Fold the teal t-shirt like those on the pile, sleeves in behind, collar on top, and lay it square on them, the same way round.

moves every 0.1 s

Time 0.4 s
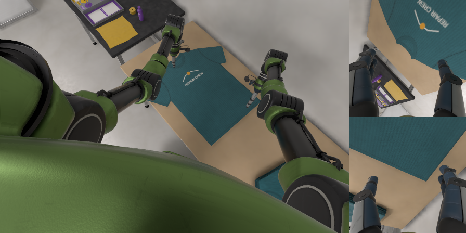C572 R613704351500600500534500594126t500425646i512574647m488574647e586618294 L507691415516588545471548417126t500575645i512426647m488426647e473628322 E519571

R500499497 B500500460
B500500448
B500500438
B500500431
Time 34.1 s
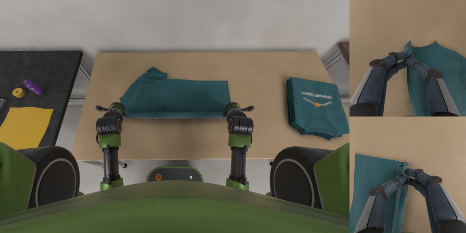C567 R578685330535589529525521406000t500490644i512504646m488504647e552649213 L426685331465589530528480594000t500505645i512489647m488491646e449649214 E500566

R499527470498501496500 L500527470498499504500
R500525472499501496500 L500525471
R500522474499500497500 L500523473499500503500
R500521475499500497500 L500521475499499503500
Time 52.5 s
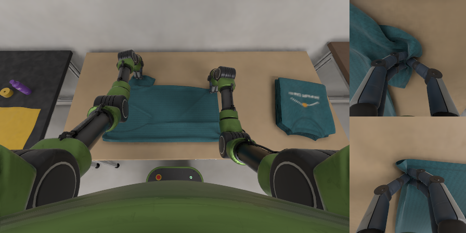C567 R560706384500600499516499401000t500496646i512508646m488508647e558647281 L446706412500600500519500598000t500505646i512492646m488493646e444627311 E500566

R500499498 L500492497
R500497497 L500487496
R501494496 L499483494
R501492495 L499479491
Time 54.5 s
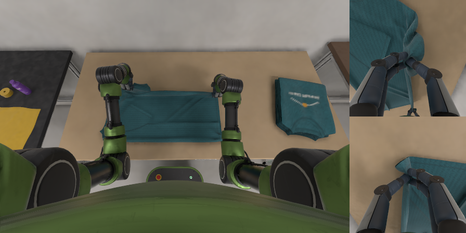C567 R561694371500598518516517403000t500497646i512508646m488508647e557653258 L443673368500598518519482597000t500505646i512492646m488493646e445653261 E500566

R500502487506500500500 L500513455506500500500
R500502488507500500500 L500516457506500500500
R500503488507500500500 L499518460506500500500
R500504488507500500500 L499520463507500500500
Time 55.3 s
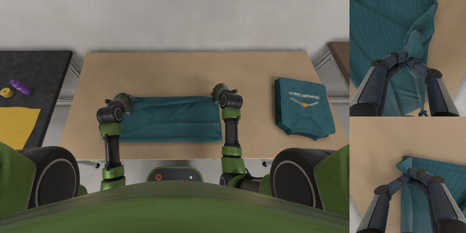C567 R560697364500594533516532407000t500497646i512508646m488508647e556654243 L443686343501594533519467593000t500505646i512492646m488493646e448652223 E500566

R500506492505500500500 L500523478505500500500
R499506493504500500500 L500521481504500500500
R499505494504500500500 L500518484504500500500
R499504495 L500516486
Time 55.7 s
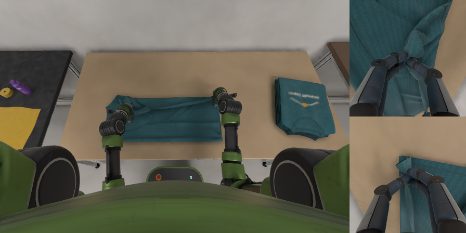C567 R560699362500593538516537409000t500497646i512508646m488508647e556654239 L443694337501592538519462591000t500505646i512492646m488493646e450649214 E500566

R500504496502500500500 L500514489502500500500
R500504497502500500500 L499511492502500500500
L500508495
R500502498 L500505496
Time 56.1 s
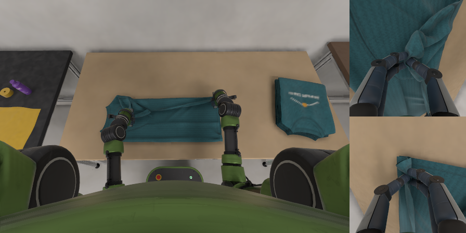C567 R560700361500592540516540410000t500497646i512508646m488508647e556654237 L443698334501592540519460590000t500505646i512492646m488493646e451648210 E500566

hold
hold
L500500499
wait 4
R500499498501500500500 L501500498
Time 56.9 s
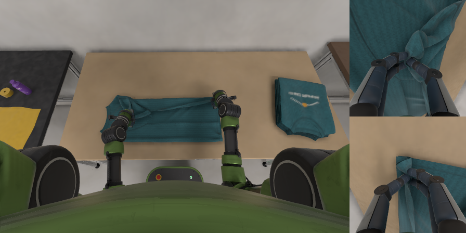C567 R560700361501591540516540410000t500497646i512508646m488508647e556654236 L443699333501592540519460590000t500505646i512492646m488493646e451647210 E500566

R500500496502500500500 L502500496500499500500
R500501493504500500500 L505500494
R500502490505500500500 L507501492501499500500
R499502489506500500500 L508501491501499499500
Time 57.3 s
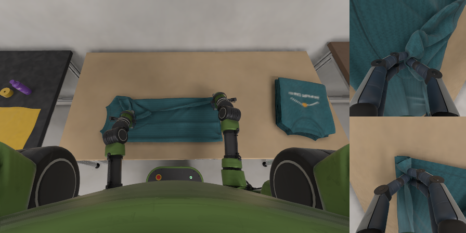C567 R560701359501590544516544412000t500497645i512508646m488508647e555654233 L444699331500591541518460590000t500505646i512492646m488493646e450647208 E500566

R500502489506500500500 L508501491
R500502489506500500500 L507501491500499499500
R500502490506500500500 L508502491
R500502491505501500500 L506502492500499500500
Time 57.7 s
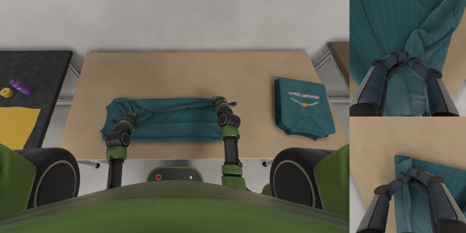C567 R560702356501586551516550415000t500497645i512508646m488508647e555653227 L447700328501591541516460590000t500505646i512492646m488493646e448645205 E500566

R500501493504501500500 L505501494500499500500
R500501495
hold
hold
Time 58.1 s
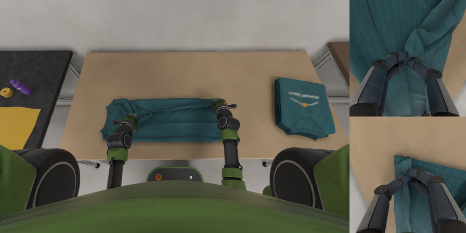C567 R560702354501585553516552416000t500497645i512508646m488508647e554652225 L448700328501591541516460590000t500505646i512492646m488493646e447645204 E500566

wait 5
Rt500520487i500485492m500484492 Lt500479488i500515493m500515493
R500499500t500503495i500498497m500498497 L501499499t500495495i500502498m500501498
Rt500481500i500513500m500513500 Lt500517499i500485500m500484500
Rt500475501i500520501m500520501 Lt500525500i500480501m500480501
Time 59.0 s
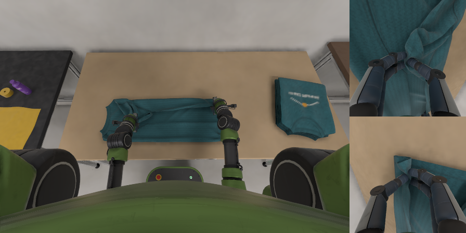C567 R560702354501585553516552416009t500488644i512513645m488513646e554652225 L448700327501591541516460590010t500513645i512486646m488486646e447645203 E500566

Rt500474501i500523501m500523501 Lt500526501i500478501m500478501
Rt500486500i500514500m500514500 Lt500514500i500487500m500487500
Ri500506500m500506500 Lt500505500i500495500m500494500
Lm500499500
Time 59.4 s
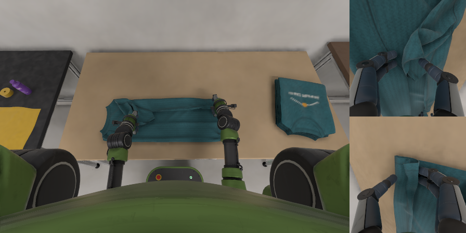C567 R560702354501585553516552416045t500469645i512530646m488530646e554652225 L448700327501591541516460590045t500532645i512470647m488469647e447645203 E500566

R500499499
R500498498 L500498498
R500497496m500502500 L500497497
R500496496 L500496496
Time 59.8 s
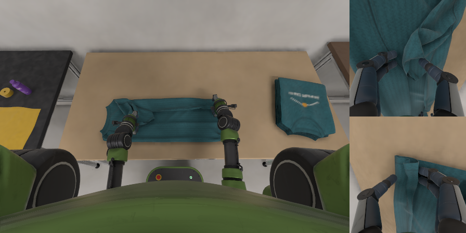C567 R560701354501585553516552416046t500468645i512531646m488531647e554652224 L448699327501591541516460590045t500532646i512470647m488470647e447644203 E500566

R500496495m500501500 L499496496
R500495495 L499495495
R500495495m500499500 L500495495
R500494495 L500494495
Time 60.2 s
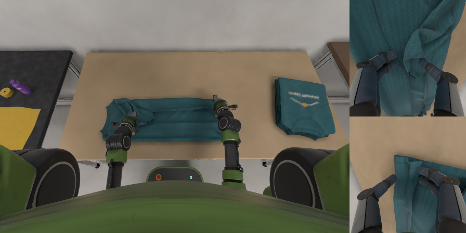C567 R560700352501585553516552416046t500468645i512531646m488531647e554652223 L448698325501591541516460590045t500532646i512470647m488470647e447644201 E500566

R500494495 L500493496
R500493495 L500492496
R500491496 L500491496
R500488496 L500488496
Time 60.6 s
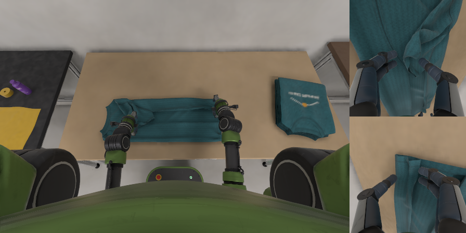C567 R560697351501585553516552416045t500468645i512531646m488531647e554652221 L448695324501591541516460590045t500532646i512470647m488470647e447643200 E500566

R500484497 L500484496
R500479498 L500480498
R500475500 L500475500
R500472501 L500472501
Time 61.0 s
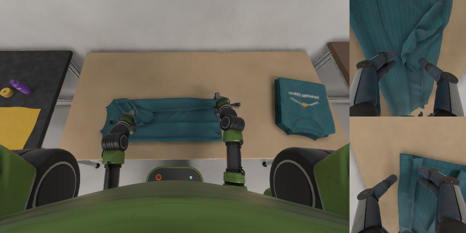C567 R560690350501585553516552416045t500468645i512531646m488531647e554651220 L448688324501591541516460590045t500532646i512470647m488470647e447642199 E500566

R500470503 L500470502
R500470504 L500470504
R500475504 L500475504
R500485502
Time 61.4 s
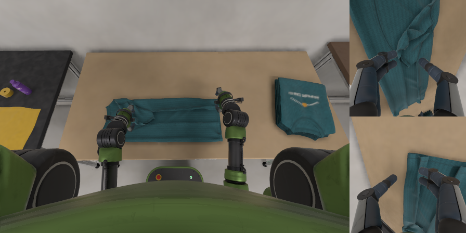C567 R560680352501585553516552416045t500468645i512531646m488530647e554652222 L448678325501591541516460590045t500532646i512470647m488470647e447643200 E500566

R500493501
hold
L500499499
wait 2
Lt500503500i500496500m500496500
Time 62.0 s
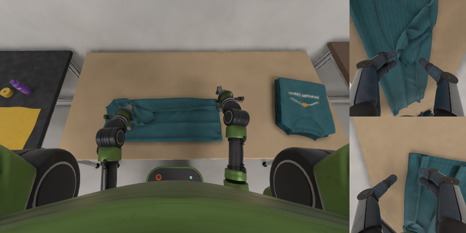C567 R560680352501585553516552416045t500468645i512531646m488530647e554652222 L448677325501591541516460590045t500532646i512470647m488470647e447643201 E500566

Lt500511500i500488500m500488500
Lt500519500i500480500m500480500
Lt500518500i500481500m500482500
hold
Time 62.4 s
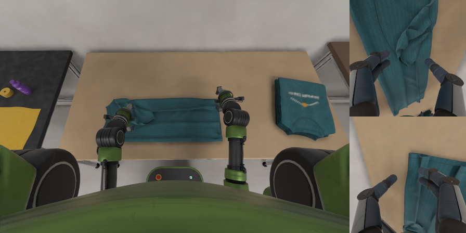C567 R560680352501585553516552416045t500468645i512531646m488530647e554652222 L448678325501591541516460590080t500549646i512452647m488452647e447643201 E500566

hold
Lm500498500
hold
hold
L500500501498501500500
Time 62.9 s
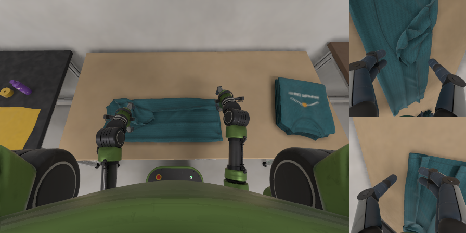C567 R560680352501585553516552416045t500468645i512531646m488530647e554652222 L448678325501591541516460590089t500554646i512447647m488448647e447643201 E500566

L500501502496503501500
L499503503493503501500
L499504505491502501500
L499506506488501500500
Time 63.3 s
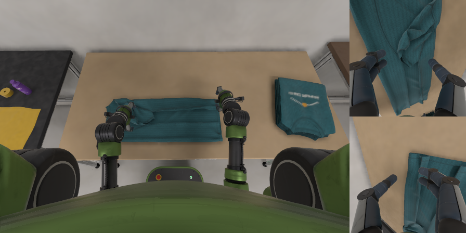C567 R560680352501585553516552416045t500468645i512531646m488530647e554652222 L448679326501594533519468593089t500554646i512447647m488447647e447646205 E500566

L498507506486500500500
L498509506485500500500
L498509506485500500500
L498511506485500500500
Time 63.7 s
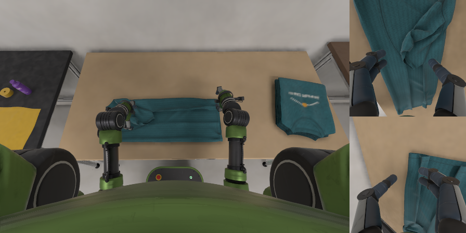C567 R560680352501585553516552416045t500468645i512531646m488530647e554652222 L447682328501599516519485597089t500554646i512447647m488447647e447650217 E500566

L498511506484500500500
L498513506484500501500
L499514506484500501500
L499515506485500500500
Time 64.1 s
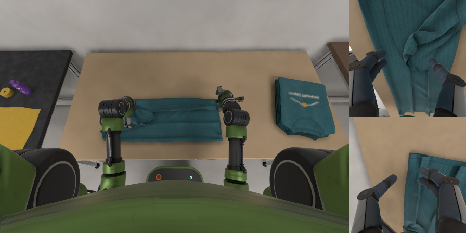C567 R560680352501585553516552416045t500468645i512531646m488530647e554652222 L447687330500600496519504598089t500554646i512447647m488447647e446653230 E500566

L499515505487500500500
L499515503490500500500
L499514501492500500500
L499514500494500500500
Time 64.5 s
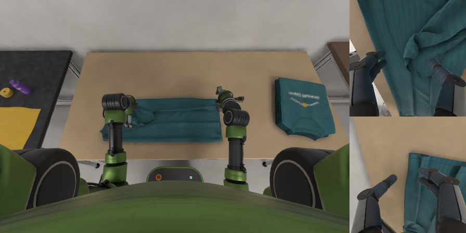C567 R560680352501585553516552416045t500468645i512531646m488530647e554652222 L446693331500599484519516597089t500554646i512447647m488447647e446654238 E500566

L499514499496500500500
L500514499497500500500
L500513498498500500500
L500510498
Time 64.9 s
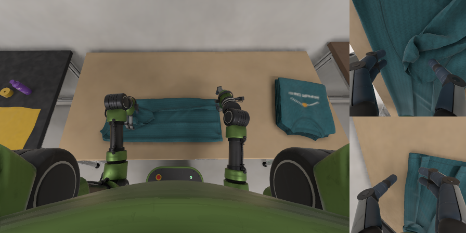C567 R560680352501585553516552416045t500468645i512531646m488530647e554652222 L446697330500598480519520596089t500554646i512447647m488447647e446654240 E500566

L499507497499500500500
L499504494
L498502491
L497501486
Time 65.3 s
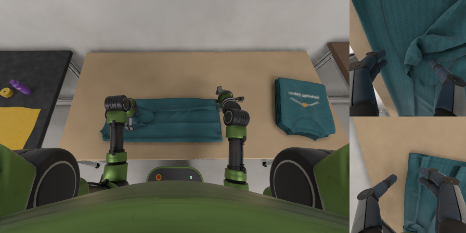C567 R560680352501585553516552416045t500468645i512531646m488530647e554652222 L446699328500598479519521596089t500554646i512447647m488447647e446654238 E500566

L497501483
L496500481
L496500481
L496500481
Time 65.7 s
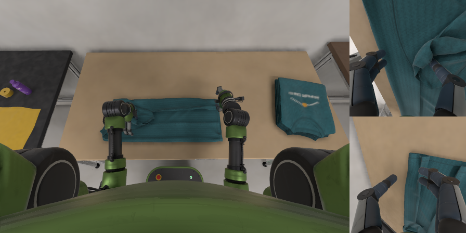C567 R560680352501585553516552416045t500468645i512531646m488530647e554652222 L444699322500598479519520596089t500554646i512447647m488447647e447654233 E500566

L497500482
L497501481
L497500482
L496500481
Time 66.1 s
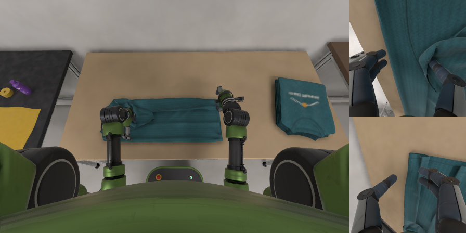C567 R560680352501585553516552416045t500468645i512531646m488530647e554652222 L443700316500598479519520596089t500554646i512447647m488447647e447653226 E500566

L496500482
L496500481
L496500481
L496499481
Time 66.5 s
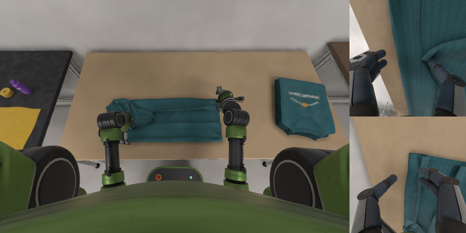C567 R560680352501585553516552416045t500468645i512531646m488530647e554652222 L442700310500598479519520596089t500554646i512447647m488447647e449651220 E500566

L496499481
L496499482
L497499483
L497498486
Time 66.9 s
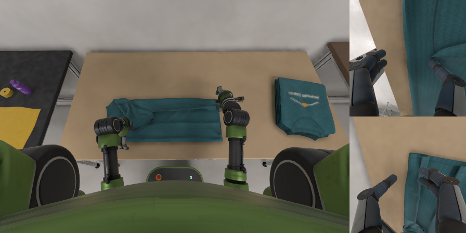C567 R560680352501585553516552416045t500468645i512531646m488530647e554652222 L440699304500598479519520596089t500554646i512447647m488447647e451649215 E500566

L498497488
L498494491
L498491493
L499488494
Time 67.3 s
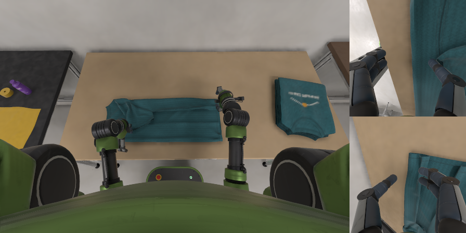C567 R560680352501585553516552416045t500468645i512531646m488530647e554652222 L440697301500598479519520596089t500554646i512447647m488447647e452648212 E500566

L499486494
L500485496
L500484498
L500484499
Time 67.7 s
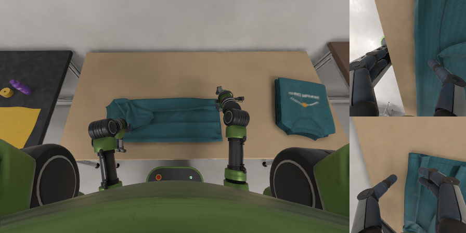C567 R560680352501585553516552416045t500468645i512531646m488530647e554652222 L439692300500598479519520596089t500554646i512447647m488447647e452648211 E500566

L500483500501500500500
L501483501
L502483502502500500500
L503484502
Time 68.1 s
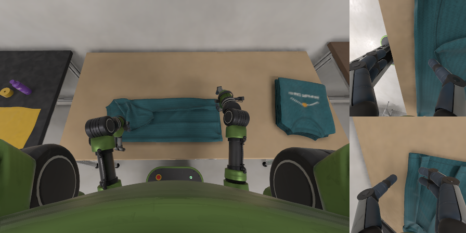C567 R560680352501585553516552416045t500468645i512531646m488530647e554652222 L440686301500598481519519596089t500554646i512447647m488447647e452648212 E500566

L503485502502500500500
L503488502
L502491502501500500500
L501495501
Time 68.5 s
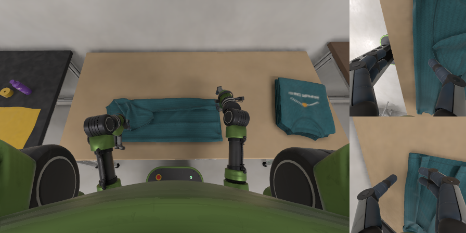C567 R560680352501585553516552416045t500468645i512531646m488530647e554652222 L441682302500598482519517597089t500554646i512447647m488447647e451648213 E500566

hold
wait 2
R500498499 L500497500
R500491499e500492500 L500491500e500492500
R500483499e500483500 L500483500e500483500
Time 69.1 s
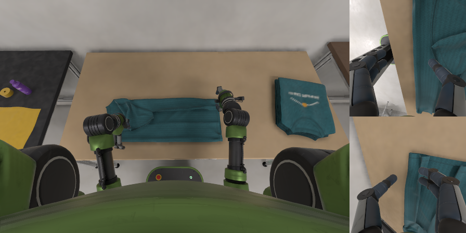C567 R560679352501585553516552416045t500468645i512531646m488530647e554652222 L441681302500598483519517597089t500554646i512447647m488447647e451649213 E500566

R500475499e500476500 L500476499e500475499
R500475499e500474500 L500475499e500473499
R500480499e500478500 L500480499e500478499
R500489499 L500489499
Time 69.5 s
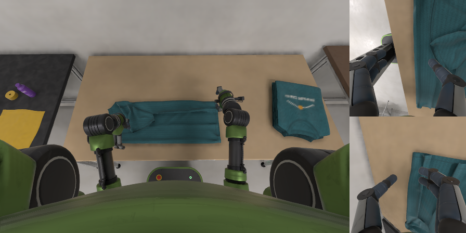C567 R560679352501585553516552416045t500468645i512531646m488530647e554652222 L441682302500598483519517597089t500554646i512447647m488447647e451649213 E500566

hold
hold
hold
B499497503
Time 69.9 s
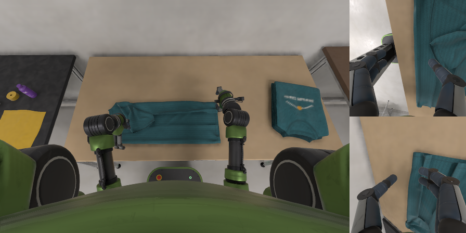C567 R560680351501585553516552416045t500468645i512531646m488530647e554652222 L441682302500598482519517597089t500554646i512447647m488447647e451649213 E500566

B497490510
B494480521
B491471531
B488462540
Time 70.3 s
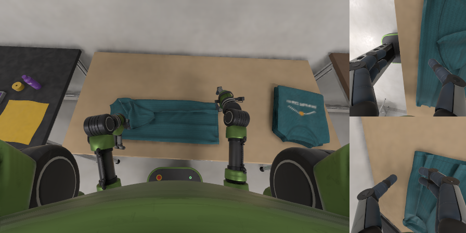C567 R561680351501585553516552416045t500468645i512531646m488530647e553652221 L442682301500598482519517597089t500554646i512447647m488447647e450648214 E500566

B486454548
B484447556
B483442562
B482438565
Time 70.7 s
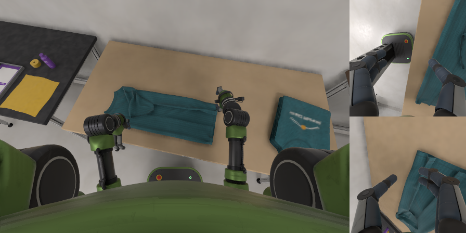C567 R560680352501585553516552416045t500468645i512531646m488530647e551652222 L441682302500598483519517597089t500554646i512447647m488447647e448649216 E500566

B482435568
B482434569
R501500501 B482435568
B483438565
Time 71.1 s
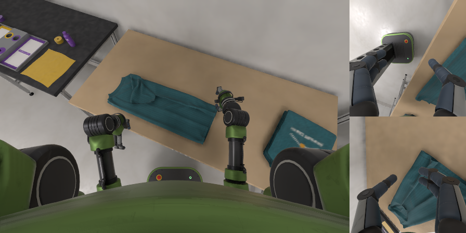C567 R560680352501585553516552416045t500468645i512531646m488530647e550652223 L441682302500598483519517597089t500554646i512447647m488447647e447649216 E500566

B484442562
B485447556
B486454549
B488462540
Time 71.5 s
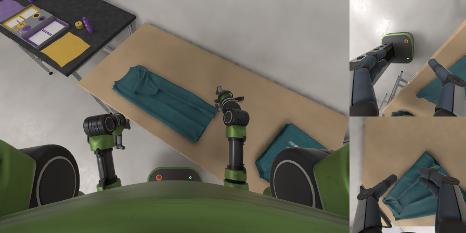C567 R559680352501585553516552416045t500468645i512531646m488530647e551652223 L440682302500598483519517597089t500554646i512447647m488447647e448649215 E500566

B491471531
B494480522
B497490511
hold
